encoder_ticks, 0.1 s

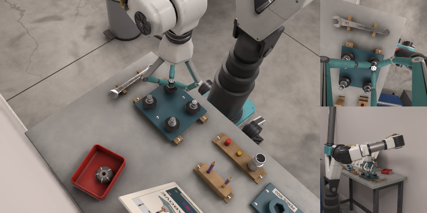R joints 113 28 -104 120 -80 78 103, 370 -9 34, 0 0 -100, -97 24 0, 18, tips 0 -15 167, 13 8 167, -13 8 167. Torso joints 265. Camera 720 312 705, -36 -37 -86, -77 63 6
3337,2369,864,3414,1137,2931,3216,18,0,-15,167,13,8,167,-13,8,167,265

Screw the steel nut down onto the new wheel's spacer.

3321,2372,886,3417,1126,2952,2797,19,0,-15,167,14,8,167,-14,9,167,263
